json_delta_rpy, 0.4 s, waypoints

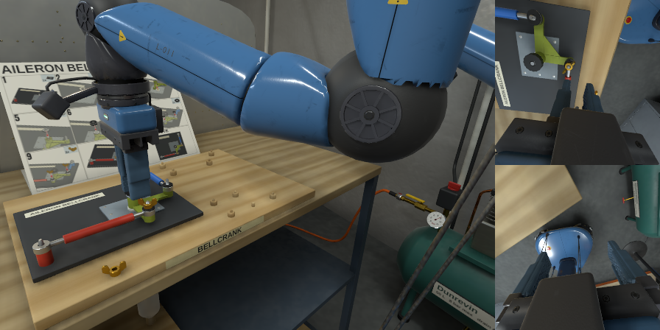R 417 -195 132, 0 0 -100, 0 -100 0, 94. L 325 426 112, 0 0 -100, -95 -32 0, 23. Camera -108 415 308, 87 -33 -37, -35 -94 2

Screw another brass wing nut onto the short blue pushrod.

{"right": {"position": {"x": 0.1, "y": -0.2, "z": -0.1}}, "left": {"position": {"x": -20.7, "y": 11.6, "z": -14.7}, "rotation": {"roll": 0.4, "pitch": 0.0, "yaw": 49.6}}}
